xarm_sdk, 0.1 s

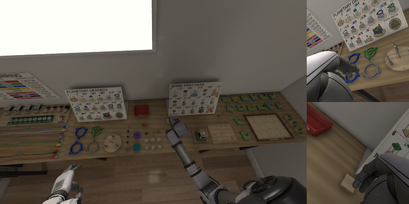R 425 -303 72, 0 0 -100, 92 -40 0, 34, tips 15 22 124, 23 71 125, 5 71 126, -11 40 66, -27 38 59. L 369 320 220, 0 0 -100, -100 0 0, 96, tips 15 12 123, 26 -105 124, 5 -106 125, -16 -106 122, -40 -102 103. Base. Head -28 58. Camera 221 -32 910, 47 -25 -85, -47 -88 0
right.set_servo_cartesian([424.6, -302.8, 72.4, -179.9, 0.0, 66.6])
right.set_gripper_position(300)
right.move_thumb(14.6, 22.4, 124.3)
right.move_index(22.6, 71.1, 125.0)
right.move_middle(5.0, 71.5, 125.6)
right.move_ring(-11.3, 40.0, 65.9)
right.move_little(-27.0, 37.5, 59.0)
left.set_servo_cartesian([369.2, 319.9, 220.1, -180.0, -0.1, -90.0])
left.set_gripper_position(850)
left.move_thumb(15.0, 12.0, 123.1)
left.move_index(25.9, -105.4, 124.4)
left.move_middle(5.0, -106.2, 125.3)
left.move_ring(-16.1, -106.3, 121.7)
left.move_little(-39.7, -102.0, 103.2)
base.move(0.0, 0.0, 0.0)
head.move(-27.9, 58.0)

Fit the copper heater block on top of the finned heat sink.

right.set_servo_cartesian([424.5, -303.3, 72.7, -180.0, -0.1, 66.7])
right.set_gripper_position(301)
right.move_thumb(14.7, 22.2, 124.3)
right.move_index(23.1, 71.1, 125.0)
right.move_ring(-11.5, 40.1, 65.1)
right.move_little(-27.4, 38.1, 59.2)
left.set_servo_cartesian([369.3, 319.5, 219.9, -180.0, 0.0, -90.0])
base.move(-16.1, 5.5, 5.7)
